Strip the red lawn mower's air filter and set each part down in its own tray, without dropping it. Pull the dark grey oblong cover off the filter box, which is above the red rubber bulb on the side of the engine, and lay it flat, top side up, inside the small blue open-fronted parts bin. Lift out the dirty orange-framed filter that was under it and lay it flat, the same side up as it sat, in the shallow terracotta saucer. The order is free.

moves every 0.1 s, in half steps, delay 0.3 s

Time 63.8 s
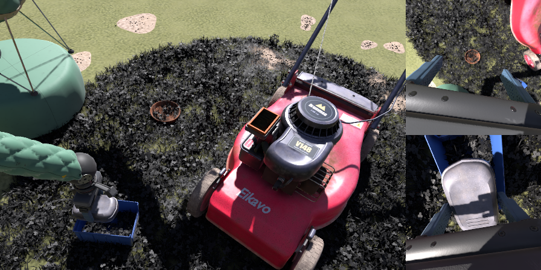C549 R431731367500600500493500400087e362576330 L527605533500600500517500401110e441564625

R529552493
R515564497
R503570501
R500568500
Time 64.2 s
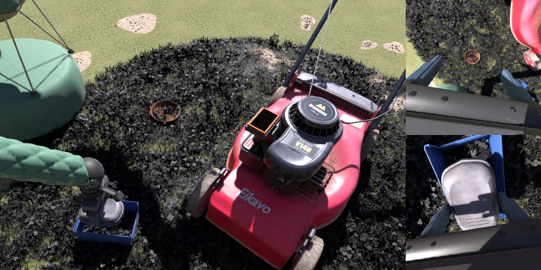C549 R437736365500600500493500400087e361585330 L527605533500600500517500401110e441564625

R500560500
R500548500
R500528500
R499516498
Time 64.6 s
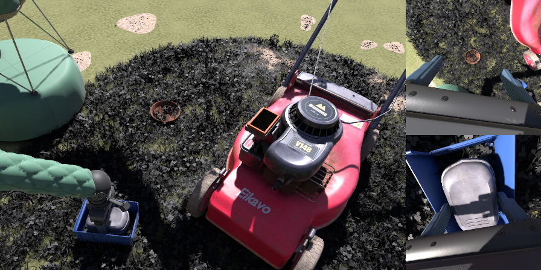C549 R439750364500600501494501400087e359601333 L527605533500600500517500401110e441564625

R499506498
hold
hold
R498498501499500498510
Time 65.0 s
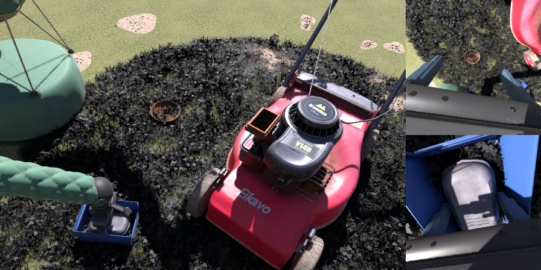C549 R439758364500600500494500400087e358609336 L527605533500600500517500401110e441564625

R498498501497500499503
hold
R498498501500500500500
hold
hold
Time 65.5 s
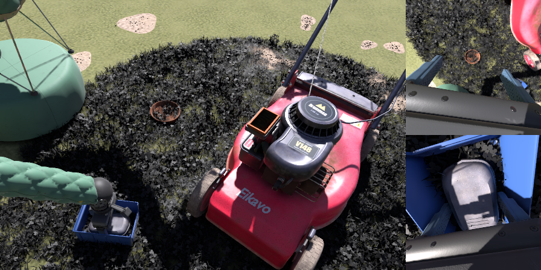C549 R439758364500600500494500400090e358609336 L527605533500600500517500401110e441564625

hold
R500496500
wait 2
R500486500
R500470500
R500446500
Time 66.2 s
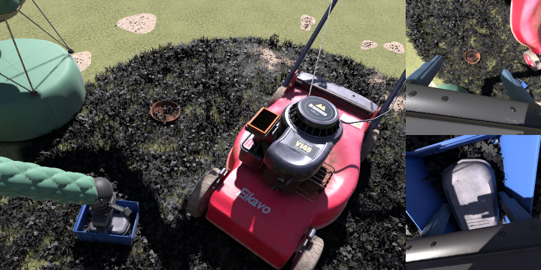C549 R439758364500600500494500400090e358610336 L527605533500600500517500401110e441564625

R500426500
R500414500
R507408503500498500500
R521408510500494500500
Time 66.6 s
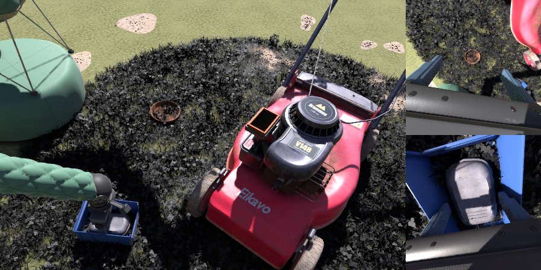C549 R439750364500600500494500400090e359601333 L527605533500600500517500401110e441564625

R540410519500492500500
R558418528501488502500
R574424534501484502500
R583428538500480500500
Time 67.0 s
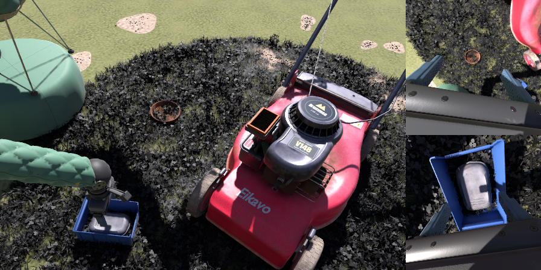C549 R442734366501600500496500400090e361588331 L527605533500600500517500401110e441564625

R585432539500480500500
R585434539500480500500
R587436540500478500500e529564521
R586438541499478498500
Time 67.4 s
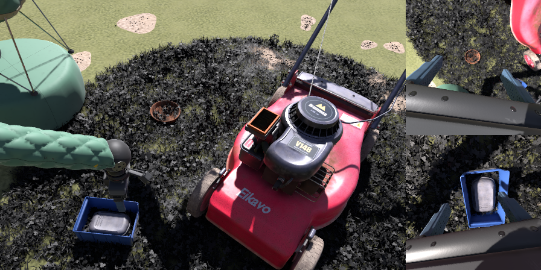C549 R459717373500600500510500400090e364589332 L527605533500600500517500401110e441564625

R587438543499478498500
R586438541500478500500
R587436540500478500500
R587436540500478500500
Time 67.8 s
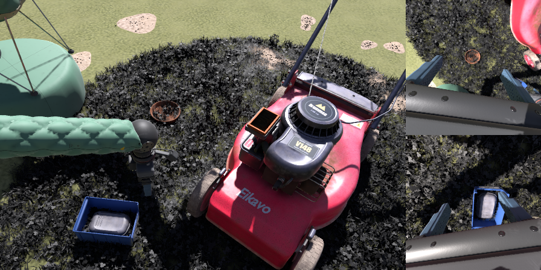C549 R475706380500600500523500403090e368597334 L527605533500600500517500401110e441563625

R587436543499478498500
R586436541499478498500
R586434541499476498500
R585434539500476500500
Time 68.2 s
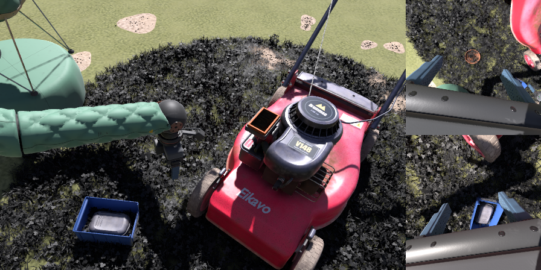C549 R495693389500600500540500408090e381611343 L527605533500600500517500401110e441563625

R585434539500476500500
R585436539499478498500
R588434542499476498500
R588436542499476498500
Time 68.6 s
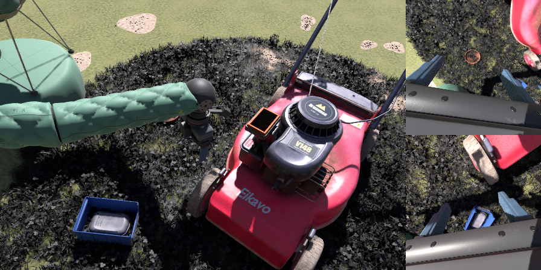C549 R511681396500600500553500415090e392616350 L527605533500600500517500401110e441563625

R588438542500476500500
R590446540500478500500
R596452541499478498500
R598468542499480498500e594486589
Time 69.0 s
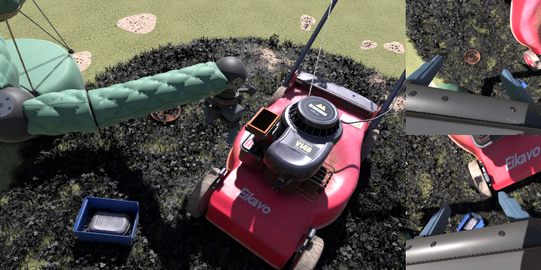C549 R532668405500600500568500427090e412619365 L527605533500600500517500401110e441563625

R597480540499484498500
R587496535499488498500
R572508528499490498500
R547512516
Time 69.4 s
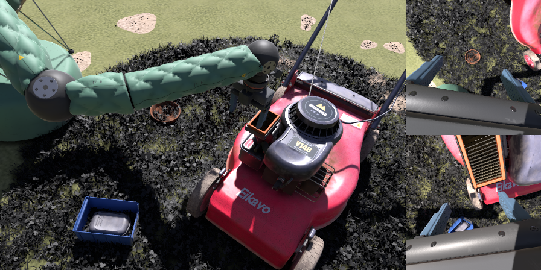C549 R549661412499600500577501436090e426617376 L527605533500600500517500401110e441563625

R528508510499498498500
R512502504
R502500503
R497498499
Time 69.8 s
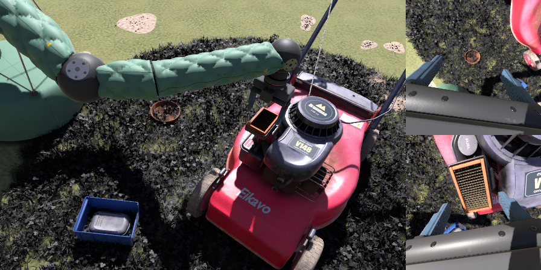C549 R563663417499600500581500441090e439614392 L527605533500600500517500401110e441563625

hold
hold
hold
hold
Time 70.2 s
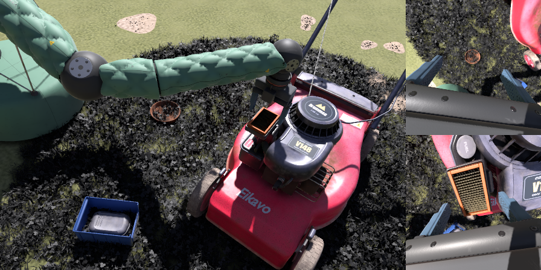C549 R564664418500600500581500441090e440614392 L527605533500600500517500401110e441563625

R496496498
hold
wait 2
R500502507500498500492
R503512512
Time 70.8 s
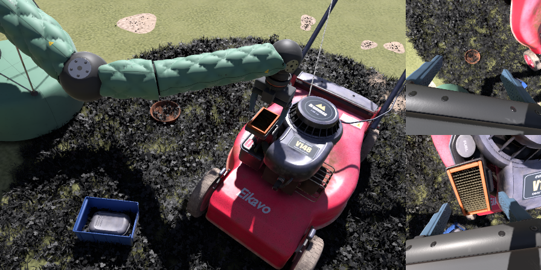C549 R563664417500600500581500441090e439614392 L527605533500600500517500401110e441563625

R502524513500498500500
R501528509
R501524504
R499514503
hold
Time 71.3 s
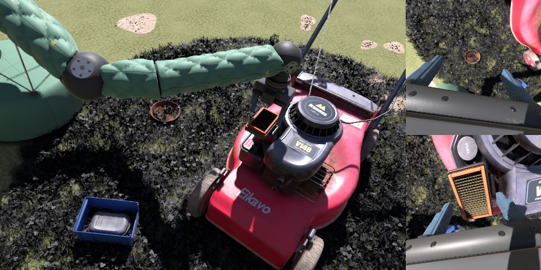C549 R564667419500600500581500442082e440615394 L527605533500600500517500401110e441563625

hold
hold
hold
hold
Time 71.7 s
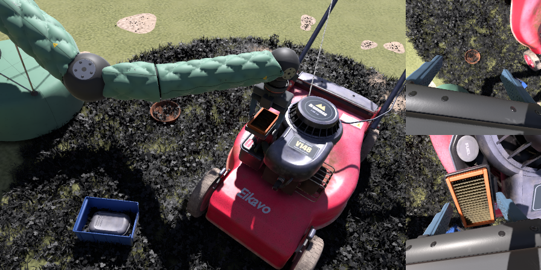C549 R564671419500600500582500442082e440617395 L527605533500600500517500401110e441563625

R499496503
hold
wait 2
R498494501502498499478
hold
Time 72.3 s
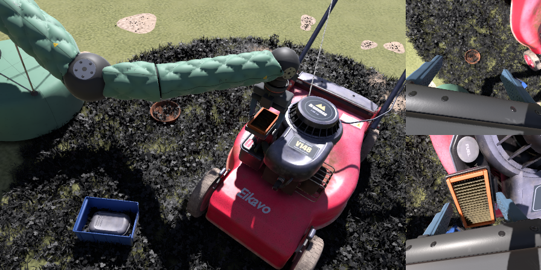C549 R564671420500600500582500442082e440617395 L527605533500600500517500401110e441563625

R498496501500500500500
R498496501
hold
hold
R497496499499500498496
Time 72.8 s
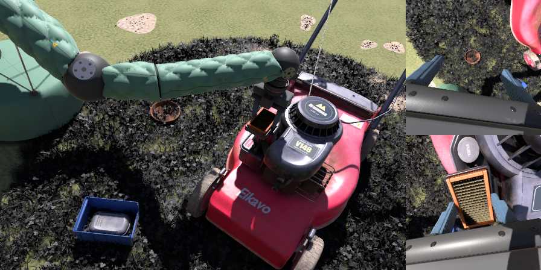C549 R564671420500600500582500443063e440617395 L527605533500600500517500401110e441563625

hold
hold
hold
R498484501500500500490
R498470501
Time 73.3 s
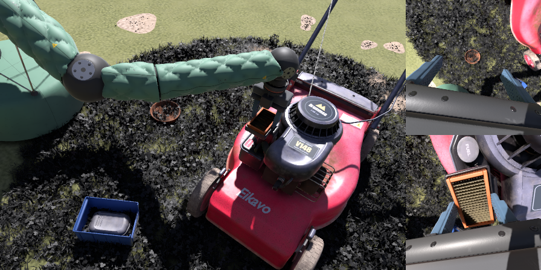C549 R564671420501600500582500443063e440617394 L527605533500600500517500401110e441563625

R498450501
R494438506
R482440517
R467454530
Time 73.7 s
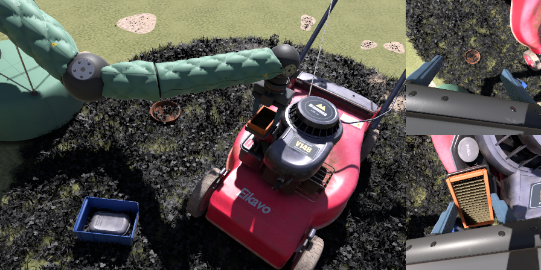C549 R564668420500600500582500442063e440616394 L527605533500600500517500401110e441563625

R444476550
R429494567e478524481
R419512577
R419522577501500502500
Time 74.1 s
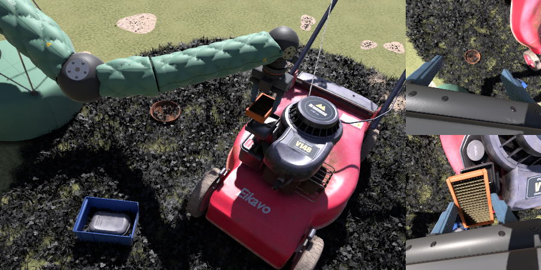C549 R560658424501600500582499442063e439614391 L527605533500600500517500401110e441563625

R418538579
R420546578
R424552573
R426556572
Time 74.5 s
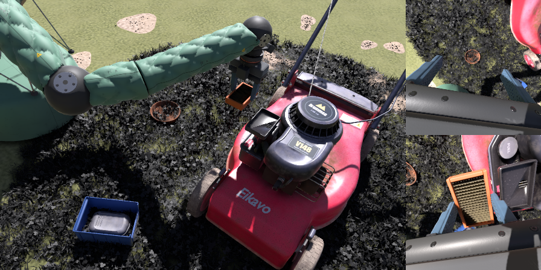C549 R542662442501600500582499443063e430622385 L527605533500600500517500401110e441563625

R431560569
R429566570
R433568565
R434574566
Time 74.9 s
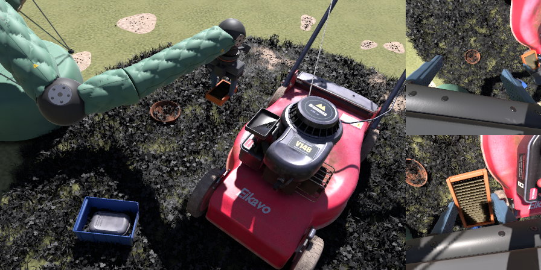C549 R529672455500600500582500443063e426629384 L527605533500600500517500401110e441563625

R439574563
R439576560
R438578559
R439580560
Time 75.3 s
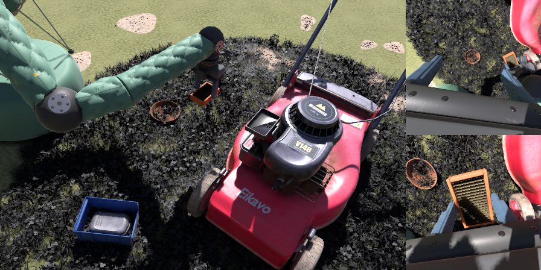C549 R514690470500600500582500443063e420640387 L527605533500600500517500401110e441563625

R441582562
R441580559e482542531
R441580559
R443576558
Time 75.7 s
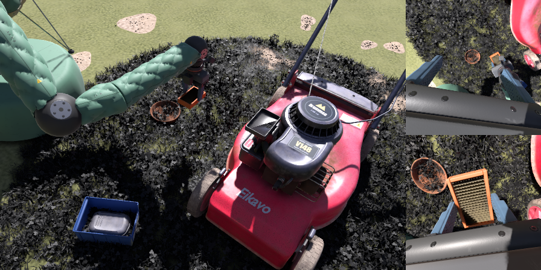C549 R504705481500600500582500442063e416647390 L527605533500600500517500401110e441563625

R437578564
R438576561
R438574561
R439570560
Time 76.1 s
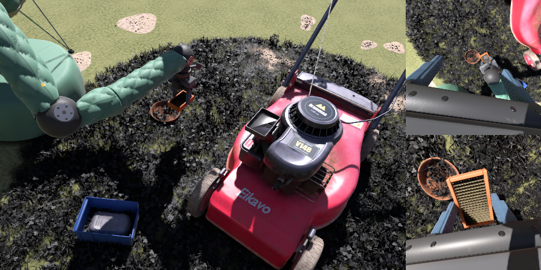C549 R492722493500600500582500442063e412655396 L527605533500600500517500401110e441563625

R443562558
R452550547
R468530531
R479518522
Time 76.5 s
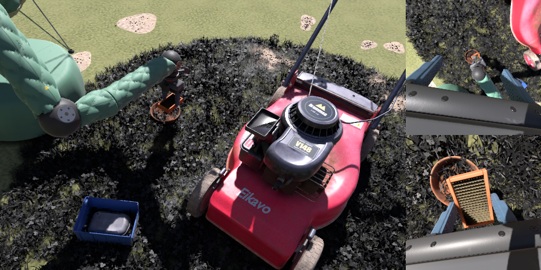C549 R479737506500600500582500443063e407664404 L527605533500600500517500401110e441563625

R491506511
hold
hold
hold
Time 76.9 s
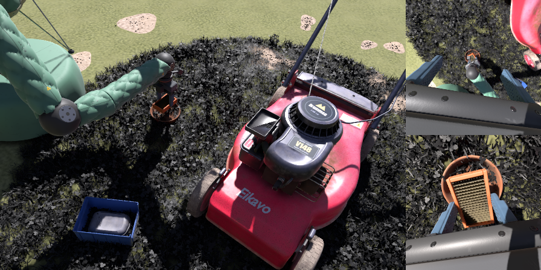C549 R473744513500600500582500443063e404670409 L527605533500600500517500401110e441563625

hold
hold
R502498499
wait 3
R501506502
R501518504
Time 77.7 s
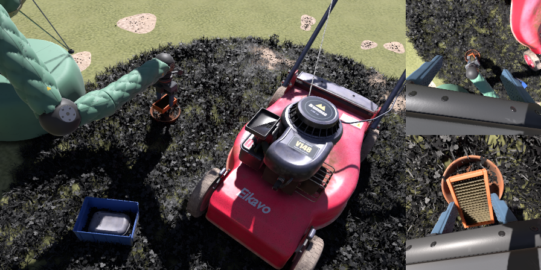C549 R473744512500600500582500443063e404670409 L527605533500600500517500401110e441563624

R501536504
R501548504
R501550502
R500542500
R500528500
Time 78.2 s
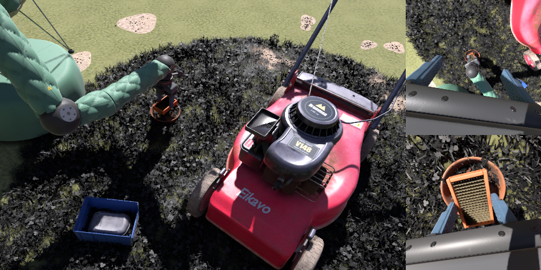C549 R474748513500600500582500443063e404671411 L527605533500600500517500401110e441563624

R500514500
R500504500
hold
hold
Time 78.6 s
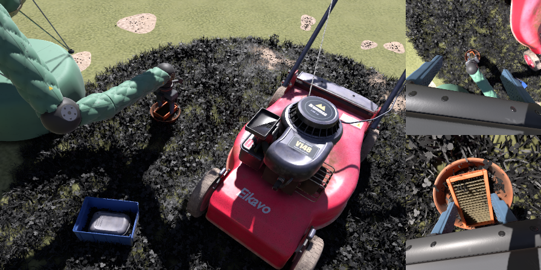C549 R474758513500600500582500443063e402673414 L527605533500600500517500401110e441563624

hold
R500498500500500500517
hold
hold
hold
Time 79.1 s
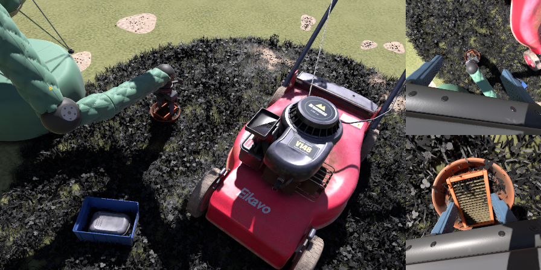C549 R474758513500600500582500442063e402673414 L527605533500600500517500401110e441563624

R500490500
R500482500
R500464500
R500444500
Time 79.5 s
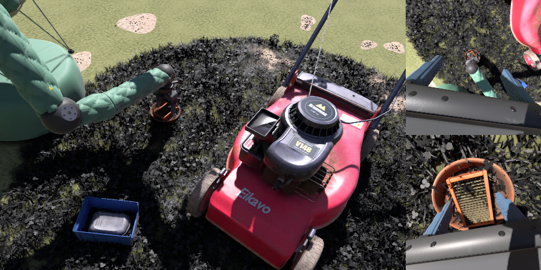C549 R474758513500600500582500442080e402673414 L527605533500600500517500401110e441563624

R500420500e518480483
R500406500
R500404500
R500414500
